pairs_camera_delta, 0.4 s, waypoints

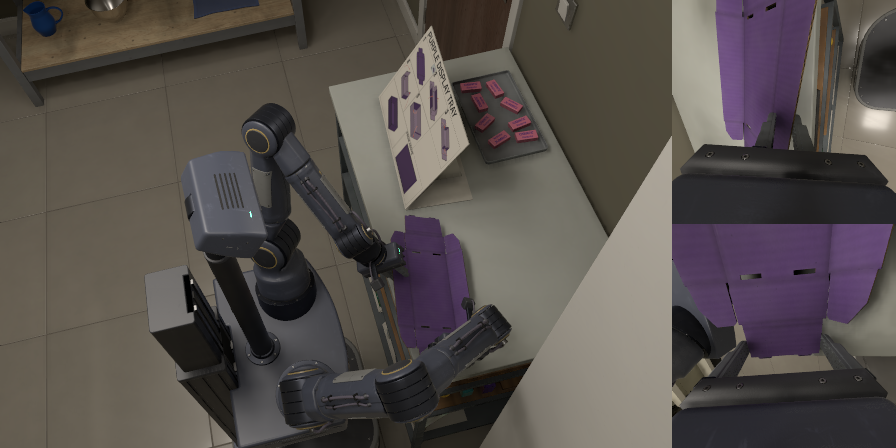R 256 328 1543, -31 51 80, 95 10 30, 103. L 159 126 1633, 53 40 74, -84 33 43, 22. Base. Camera 1545, -6 -51 -86

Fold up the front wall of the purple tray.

R: position x=+0 y=+0 z=+1 rotation rx=+0.2 ry=-0.5 rz=-0.7 grip=-19 | L: position x=+6 y=-2 z=-4 rotation rx=-0.1 ry=+0.0 rz=-0.2 grip=-22 | base forward=+0 left=+0 turn_left=+0.0
